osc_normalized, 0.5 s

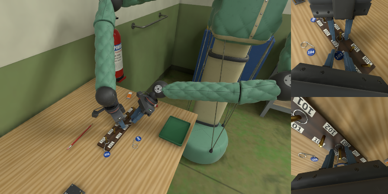R 733 -464 28, -21 15 -97, -58 -81 0, 34. L 682 -416 37, 50 -47 -72, -77 -62 -14, 29. Camera 1191 -146 640, -72 -30 -62, -40 92 2

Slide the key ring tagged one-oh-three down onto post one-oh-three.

[0.110, 0.011, 0.364, -0.020, -0.012, -0.068, 0.39, 0.000, 0.000, 0.000, 0.010, 0.006, -0.006, 0.55]
